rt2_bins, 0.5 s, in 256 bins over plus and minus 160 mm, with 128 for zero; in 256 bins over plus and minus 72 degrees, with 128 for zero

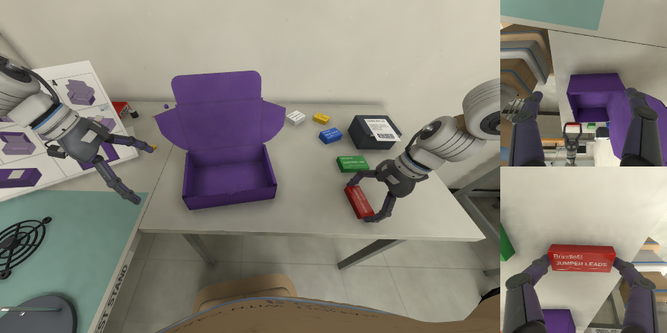R 303 -354 818, 2 24 -97, -100 7 0, 91, tips 0 -57 147, 0 50 147. L 399 198 941, 0 -42 -91, 100 0 0, 126, tips 0 74 146, 0 -74 147. Base. Head -9 50. Camera 106 -12 1273, 63 -9 -77, -15 -99 0

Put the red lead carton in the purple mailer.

0 128 122 168 128 128 128 106 128 137 127 128 119 126 128 128 128 128 128 128 0 128 128 128 128 128 128 128 128 128 128 128
